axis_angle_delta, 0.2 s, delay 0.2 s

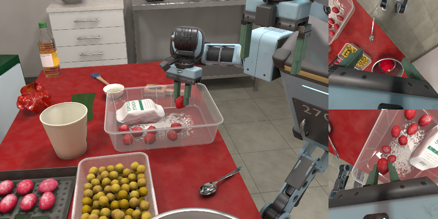R 346 -404 150, 13 4 -99, 23 -97 -1, 26. L 430 -51 416, 0 0 -100, 0 100 0, 110. Camera 989 284 656, -55 -67 -50, -76 65 -2

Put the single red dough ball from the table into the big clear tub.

right position: -3.4 -3.5 -0.2; rotation: -0.36 0.93 -0.11 4.1; gripper: 2.6
left position: 0.0 0.0 0.0
